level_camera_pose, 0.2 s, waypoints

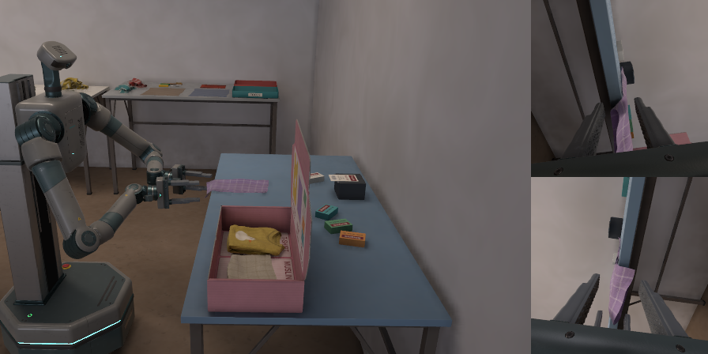R -273 757 1868, 98 0 18, 0 100 0, 66. L -234 758 1981, 98 0 -17, 0 -100 0, 50. Base. Camera 752, 1 34 94, 100 -3 0
R432689717598500518500600500066 L442689745598500483500400500050 B500500500

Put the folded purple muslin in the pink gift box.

R433690717598499518500600500066 L443690745598500483500400500050
